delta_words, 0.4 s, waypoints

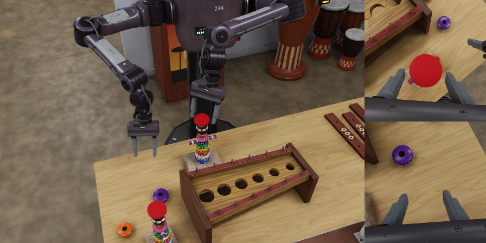R -184 982 836, -1 88 -47, -100 0 2, 60. L 35 840 872, -18 92 -36, -89 0 45, 70. Base. Camera 1085, -3 70 71, 100 5 0

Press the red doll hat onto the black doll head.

R right 1 up 1 away 1 tipaway 0 L right 36 up 24 away 69 tipaway 0 B500500500
